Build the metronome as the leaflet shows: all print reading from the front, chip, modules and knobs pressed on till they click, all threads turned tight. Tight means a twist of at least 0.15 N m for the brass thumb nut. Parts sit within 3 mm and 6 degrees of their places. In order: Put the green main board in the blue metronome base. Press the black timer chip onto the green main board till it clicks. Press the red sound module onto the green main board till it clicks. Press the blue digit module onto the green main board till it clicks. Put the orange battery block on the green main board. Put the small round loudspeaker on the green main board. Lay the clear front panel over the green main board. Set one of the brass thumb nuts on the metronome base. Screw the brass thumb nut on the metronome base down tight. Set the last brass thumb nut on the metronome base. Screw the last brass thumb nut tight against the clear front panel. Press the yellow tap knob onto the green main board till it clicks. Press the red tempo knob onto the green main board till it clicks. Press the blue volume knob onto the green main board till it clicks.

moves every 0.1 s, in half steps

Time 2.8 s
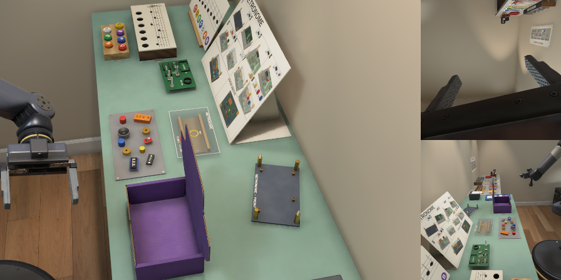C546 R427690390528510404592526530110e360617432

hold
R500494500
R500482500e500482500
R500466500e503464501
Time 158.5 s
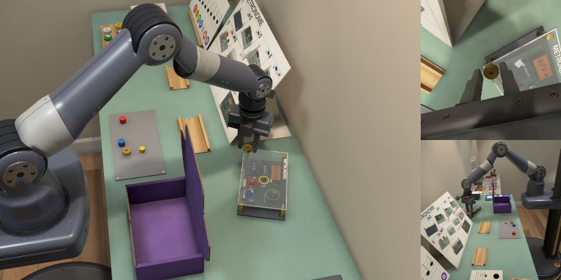C546 R532752486499600499596500473031e476638454

R499498498500394500500
R499498498497396499500
R499498498497396499500
R499498498499396498500
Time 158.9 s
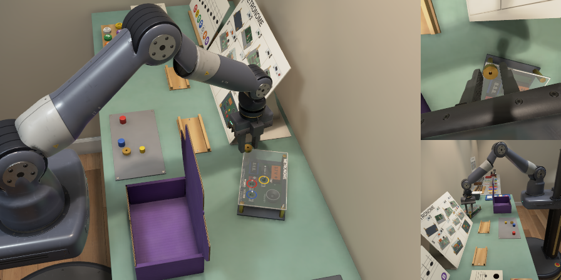C546 R532752486500600499587501549031e476638454

R498498497499396498500
R499498498499394498500
R499498498500396500500
R499498498498396501500
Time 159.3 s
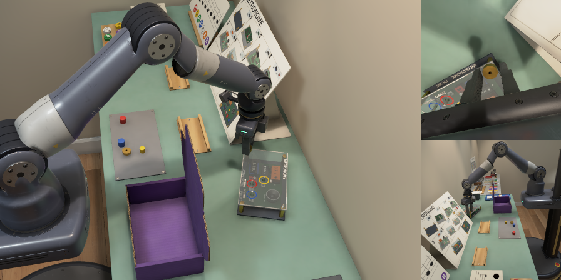C546 R532752486501600500527500596031e476637454

R499498498497396499500
R499498498499402498500
R498498497500438500500
R498498497500478500500
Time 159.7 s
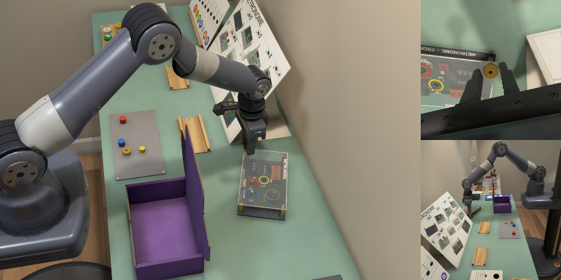C546 R532752486501600500471500596031e476637454

hold
hold
R499498498500502500491
hold
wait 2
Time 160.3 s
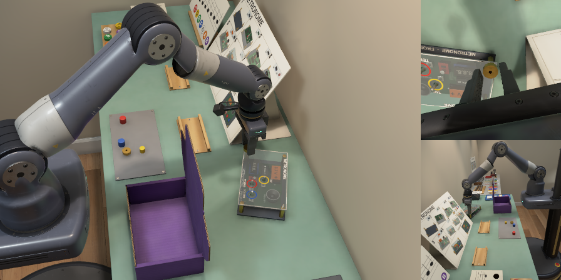C546 R533752486501600500471501596028e476637454

hold
R497498499500500500492
hold
R497498499500500500492
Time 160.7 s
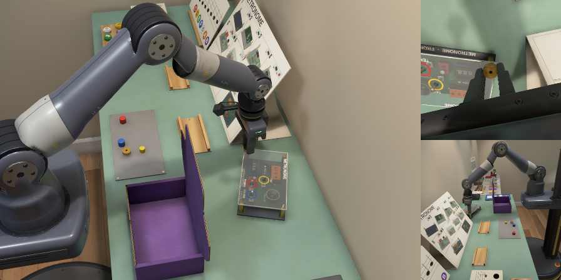C546 R533752486501600500471501596022e476637454

R497498499502522499500
R497498499502564499500
R497498499503594501500
R497498499503606501500
